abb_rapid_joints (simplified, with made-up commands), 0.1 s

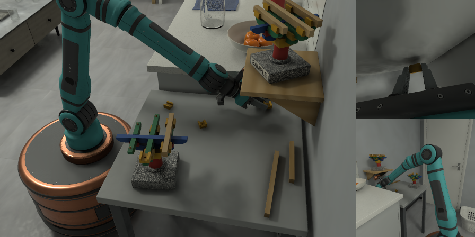R joints 12 12 111 77 18 -89, 880 -109 26, 81 13 -57, -16 99 0, 27. Base. Camera 762 -1138 805, -15 76 -64, 99 14 -7
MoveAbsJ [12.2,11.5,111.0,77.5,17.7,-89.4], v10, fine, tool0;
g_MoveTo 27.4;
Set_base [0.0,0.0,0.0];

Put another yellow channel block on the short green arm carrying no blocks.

MoveAbsJ [14.1,8.0,115.3,81.8,18.9,-94.3], v200, fine, tool0;
g_MoveTo 0.0;
